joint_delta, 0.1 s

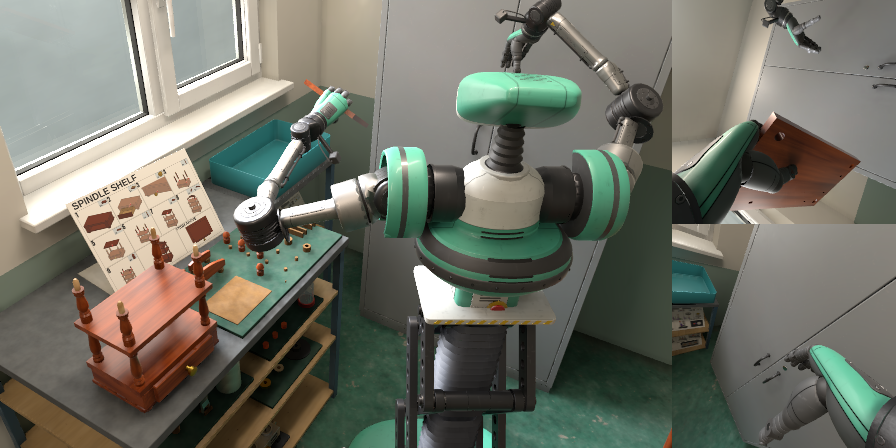R joints 113 37 -74 79 -103 94 -140, 556 -168 570, 0 0 -100, 100 0 0, 96, tips 15 -12 123, 21 106 124, 4 106 125, -13 107 122, -28 104 102. L joints -13 72 19 116 -14 11 55, 532 311 461, 93 -15 -33, -15 66 -74, 8, tips 20 -37 124, 22 -61 125, 3 -59 124, -12 -58 120, -27 -60 109. Torso joints 366. Base. Camera -998 390 1112, 82 -4 -57, -3 -100 3

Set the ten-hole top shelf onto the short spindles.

R500501500502500500501500 L513480501504535571524492t498480492i499513495m500504498r500501500l501501499 B500500500
